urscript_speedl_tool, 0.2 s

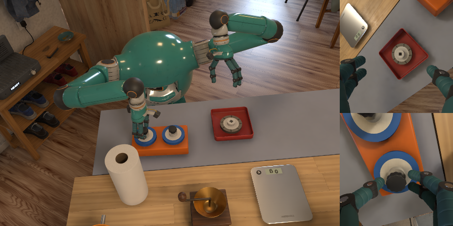R -188 975 783, 0 100 0, -28 0 -96, 38, tips 0 -28 146, 12 27 146, -12 27 147. L 143 864 920, 8 88 -47, -67 39 63, 101, tips 0 60 145, 12 -58 147, -12 -59 147. Base. Camera 1980, -6 75 66, 100 9 0

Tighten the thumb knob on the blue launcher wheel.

speedl(in_tool([-0.001, 0.001, -0.002, 0.00, 0.00, -2.12]), a=5) # right
rq_move(210) # right
set_thumb([0.000, 0.055, 0.000]) # right
set_index([0.000, -0.051, 0.005]) # right
set_middle([0.000, -0.029, 0.000]) # right
speedl(in_tool([0.000, 0.000, 0.000, 0.00, 0.00, 0.00]), a=5) # left
rq_move(49) # left
set_thumb([0.000, 0.000, 0.000]) # left
set_index([0.000, 0.000, 0.000]) # left
set_middle([0.000, 0.000, 0.000]) # left
set_base([0.000, 0.000, 0.00])
